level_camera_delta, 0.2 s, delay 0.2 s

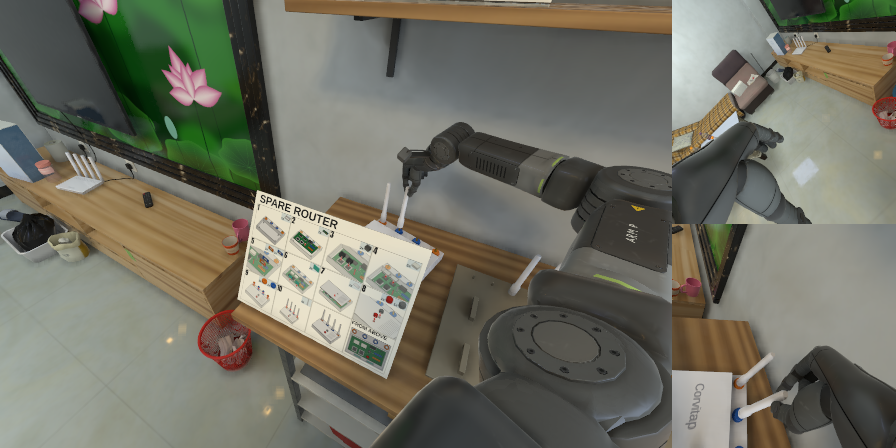R 217 446 664, 0 100 3, -24 -3 97, 1, tips 15 34 124, 16 56 125, 7 45 63, -10 43 56, -22 42 51. L -510 214 -121, 0 100 0, 76 0 -65, 96, tips 15 12 123, 21 -106 124, 4 -106 125, -13 -107 122, -28 -104 102. Base. Head -39 40. Camera 640, 1 66 75, 100 -1 0

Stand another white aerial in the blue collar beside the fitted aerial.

R501502501500500500499t502511497i502489496m500500500r500499500l500500500 L500500500 B500500500
